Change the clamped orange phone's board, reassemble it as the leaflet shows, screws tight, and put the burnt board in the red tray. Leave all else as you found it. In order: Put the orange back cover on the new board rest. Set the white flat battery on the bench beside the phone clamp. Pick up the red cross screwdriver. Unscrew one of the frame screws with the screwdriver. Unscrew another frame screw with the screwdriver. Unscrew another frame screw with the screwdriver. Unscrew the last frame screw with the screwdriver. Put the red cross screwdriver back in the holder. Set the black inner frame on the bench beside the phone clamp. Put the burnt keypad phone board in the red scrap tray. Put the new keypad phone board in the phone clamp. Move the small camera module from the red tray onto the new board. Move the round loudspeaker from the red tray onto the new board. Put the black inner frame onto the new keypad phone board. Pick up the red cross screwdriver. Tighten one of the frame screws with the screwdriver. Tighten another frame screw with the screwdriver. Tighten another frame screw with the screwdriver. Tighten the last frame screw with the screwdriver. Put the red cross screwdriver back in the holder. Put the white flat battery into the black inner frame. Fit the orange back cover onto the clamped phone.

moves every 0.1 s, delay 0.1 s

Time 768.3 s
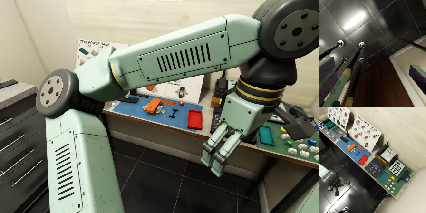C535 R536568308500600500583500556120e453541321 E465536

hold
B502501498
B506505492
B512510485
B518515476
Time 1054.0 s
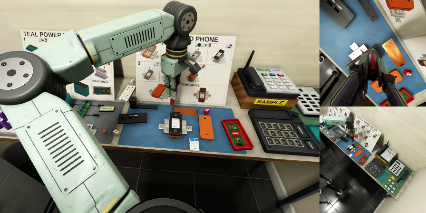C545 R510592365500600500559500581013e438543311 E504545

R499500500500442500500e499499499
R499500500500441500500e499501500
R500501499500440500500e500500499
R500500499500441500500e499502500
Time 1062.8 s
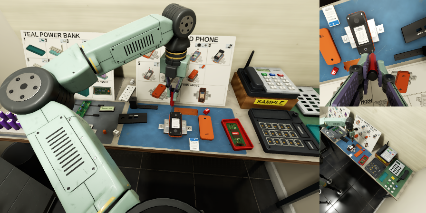C545 R510593365500600501417500556013e437551314 E504545

R500502500499560500500e500499500
R500502500499561500500
R500502500499559500500e501496499
R500502500500561501500
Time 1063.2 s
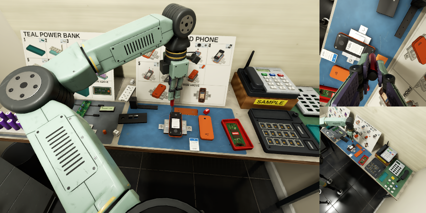C545 R510593365500600500477500597013e437552314 E504545

R500502500500561501500e501496499
R500502500500561501500e501498500
R500502500499559500500
R500502500499560500500e501500501
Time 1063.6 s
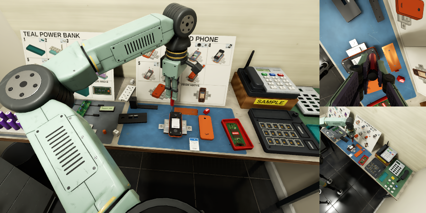C545 R510593365500600500559500581013e437551314 E504545

R500502500500559501500
R500502499500559501500e500497499
R500502500500557501500e500497499
R500500500499536500500
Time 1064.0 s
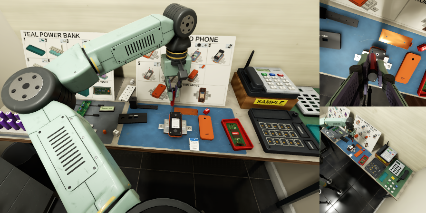C545 R510593365500600500600500498013e438551314 E504545

R500498500500514500500
R500497500
R500496500500496500500
R500498500500476500500
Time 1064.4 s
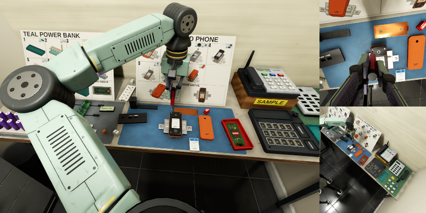C545 R510592365500600500597500477013e438551314 E504545

R499499501500455500500
R499500500500443500500e501486494
R500500500500442500500
R500500500500441500500
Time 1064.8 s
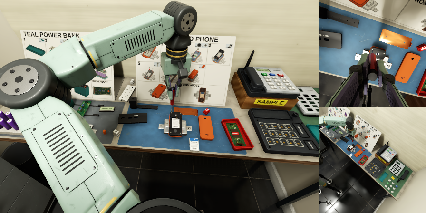C545 R510592365500600500592500540013e438545312 E504545

R499499500500441500500e501492496
R499499500500441499500e499498498
R499501500500441499500e499502500
R500500500500441500500e500498499
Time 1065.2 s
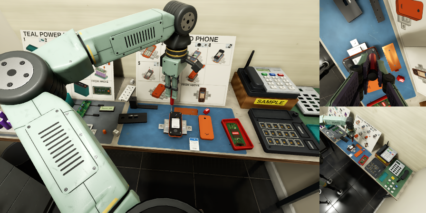C545 R510592365500600500540500592013e438543311 E504545

R500500499500441500500e500501500
R500500499500441500500e500499499
R499501499500440500500e499502500
R499500500500441500500e500499500
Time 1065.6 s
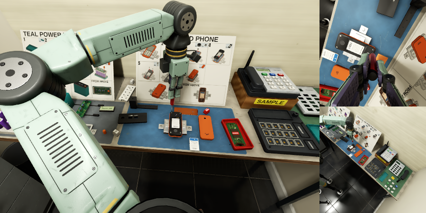C545 R510592365500600500457500590013e438542310 E504545

R500500500500440500500e500501501
R500500499500441500500e500499500
R501500499500441500500e500501500
R500499500500440500500e500498499
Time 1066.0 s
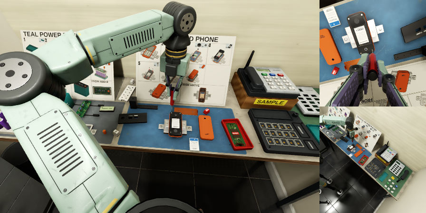C545 R510592364500600500404500527013e438543310 E504545

R501500500500440500500e500501500
R501500500500441500500e500499500
R501500500500440500500e501497499
R500499500500441500500e500501501
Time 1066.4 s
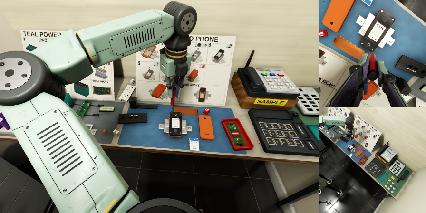C545 R510592364500600500417500445013e438542310 E504545

R500500500500444500500e500502501
R500502500500465500500
R501502500500486500500
R500503500
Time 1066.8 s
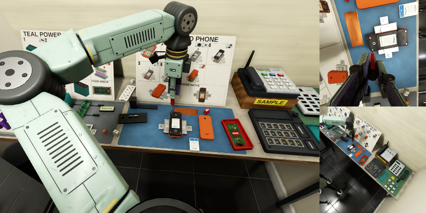C545 R510592364500600500474500403013e438542310 E504545

R500505500
hold
hold
R500502500500523500500
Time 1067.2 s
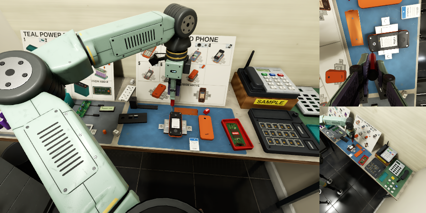C545 R510593364500600500476500403013e438542310 E504545

R500502500500547500500
R499502500500559500500
R499502500499561500500e497524509
R500502500499561500500
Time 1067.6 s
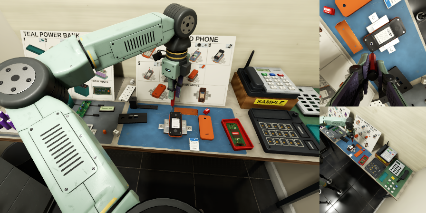C545 R510593364500600501423500436013e437550313 E504545

R500502500499560500500e499506502
R500502500500560500500
R500502500500561500500e499498498
R500502500499560500500
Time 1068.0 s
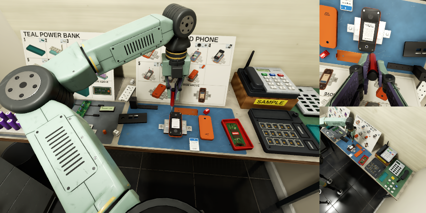C545 R510593365500600501400500505013e437552314 E504545

R500502500499560500500e500498499
R500502500499559500500e500498499
R500502500499560500500e500502501
R500502500499560500500e501500501
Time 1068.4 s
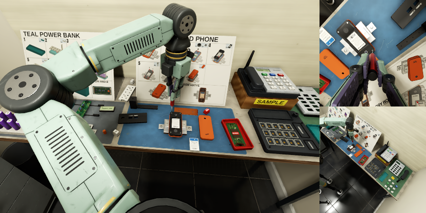C545 R510593365500600501439500579013e437551314 E504545

R500502500499561500500
R500502500499561500500e501500501
R500502500499561501500e501500501
R500502500500559501500e501500501
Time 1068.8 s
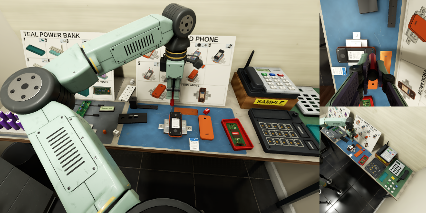C545 R510593365500600500521500598013e437552314 E504545

R500502500500559501500e501498500
R500502500499561501500e501500501
R500502500500561501500e501498500
R500502500500560500500
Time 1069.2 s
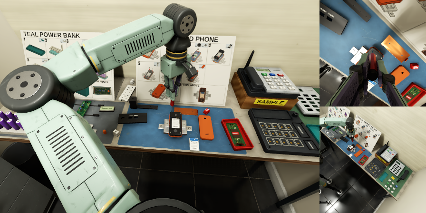C545 R510593365500600500587500549013e438551314 E504545

R500502500500556500500e500502501
R500500500500535501500e501493498
R500498500500514501500e501488496
R500497500
